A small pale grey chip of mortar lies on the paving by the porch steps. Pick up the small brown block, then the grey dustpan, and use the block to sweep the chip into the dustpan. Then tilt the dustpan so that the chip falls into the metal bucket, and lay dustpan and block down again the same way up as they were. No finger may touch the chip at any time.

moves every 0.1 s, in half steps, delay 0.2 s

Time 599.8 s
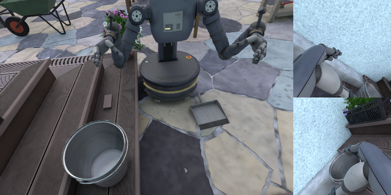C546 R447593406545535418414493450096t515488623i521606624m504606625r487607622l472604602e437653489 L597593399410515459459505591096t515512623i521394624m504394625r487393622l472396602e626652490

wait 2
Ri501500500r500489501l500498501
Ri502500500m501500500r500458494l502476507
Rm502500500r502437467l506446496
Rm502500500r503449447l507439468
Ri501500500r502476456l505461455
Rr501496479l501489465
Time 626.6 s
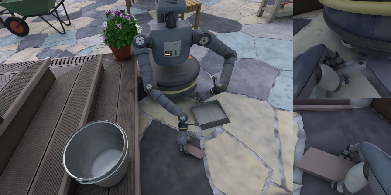C546 R548758367536590475444499417054t515512625i524581625m506581625r490540561l479540555e490686453 L595750479492591542598500520016t516470624i521439625m503439625r488439622l472440609e657679525

Rr500501497l500501498 Le523462468
Le519464469
Le515468469
Rm500481495r500501499l500501498 Le514470472
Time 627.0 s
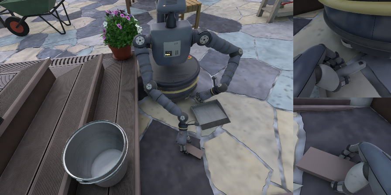C546 R548758367536590475444499417054t515512625i523581625m506581625r490540558l479541553e491686453 L595750479491591542598500520016t516470624i521439625m503439625r488439622l472440609e662671518

Le512472472
Le510472473
Rr499501499 Le508474475
Le506476476
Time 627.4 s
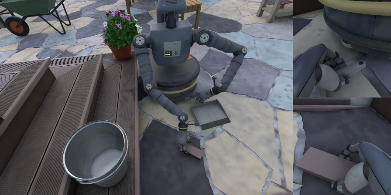C546 R548758368536590475444500417054t515512625i524581625m507580625r490541557l478541551e490686453 L595750479491591542598500520016t516470624i521439625m503439625r488439622l472440609e665664511

Lt502467485m501509496r500504499l501502500e504478476
Le504478476
L501500494500498500500e503480477
L502500465500488500500e499492480
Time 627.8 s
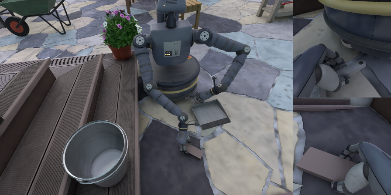C546 R548758368536590475444500417054t515512625i524581625m507581625r490542556l478542551e491686453 L595750479491591541598500520016t516470624i521439625m504439625r488440622l472441610e666660506

L502500432500478500500e495502479
L500498416500472498500e491512480
L499498414500470498500e489514480
L494500415500468500500l501503499e488514478
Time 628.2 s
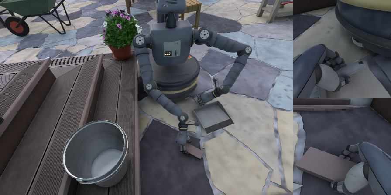C546 R548758368536590475444500417054t515512625i524581625m507580625r490542556l478542551e491686453 L595750469487591540595500530016t516470624i521439625m504439625r487439622l472441610e665659502

L488500417498466500500
L477498425500464500500
R500498500 L466498436500462500500
R496486499 L456500447500462498500
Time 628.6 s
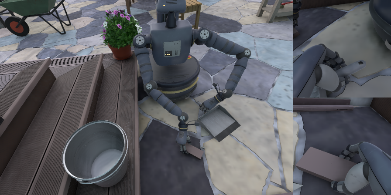C546 R548758368536590475444500417054t515512625i524581625m507581625r490542556l478542551e491686453 L592750449476590535583501555016t516470624i521439625m504439625r487439622l472441609e662663496

R493472498e472492488 L450500457500462498500
R491462498500498500500 L451500467500464498500
R489458499 L450500473500466500500t501467486l500502499
R484454504500496500500 L451498477500468500500
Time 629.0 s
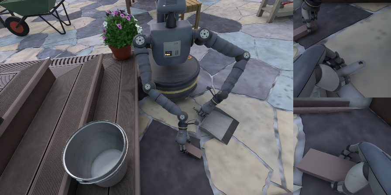C546 R547754367536590475444500417054t515512625i524580625m507580625r490542556l478542551e488685452 L583750440469591528568500574016t516470624i521439625m504439625r487440622l472441609e660665493

R478446512502490500500 L452498481500470500500
R471442517501488498500 L452498481500472500500
R466432523501484498500e416484494 L449500476500468500500
R462422528504482499500e410474493 L443500471500462500500
